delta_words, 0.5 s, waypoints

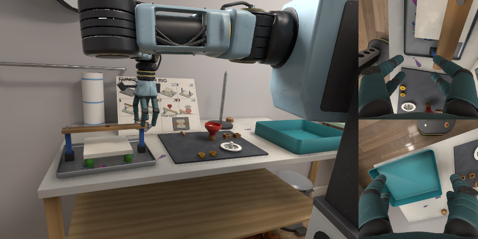R 573 49 847, 0 100 0, -100 0 -3, 112, tips 19 -66 131, 19 66 131, -19 66 131, -19 -66 131. L -107 187 671, -1 100 0, -47 -1 88, 52, tips 18 34 131, 19 -34 131, -19 -34 131, -19 33 131. Base. Camera 338, 1 26 97, 100 -6 0

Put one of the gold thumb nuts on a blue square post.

R right 0 tipaway 0 L right 188 down 67 away 35 ccw 7 tipright 1 open 1t500500500i500500500m500500500r500501500 B500500500
